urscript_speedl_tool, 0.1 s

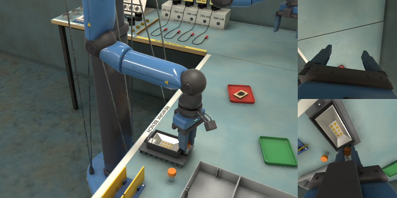R 118 644 687, 0 100 0, 72 0 70, 23. L 620 508 1263, 5 100 0, 65 -4 -76, 94. Base. Camera 712, 0 57 82, 100 0 0

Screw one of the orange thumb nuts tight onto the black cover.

speedl(in_tool([0.003, -0.003, 0.010, -0.01, 0.00, 1.87]), a=5) # right
rq_move(254) # right
speedl(in_tool([0.000, 0.000, 0.000, 0.00, 0.00, 0.00]), a=5) # left
rq_move(0) # left
set_base([0.000, 0.000, 0.00])
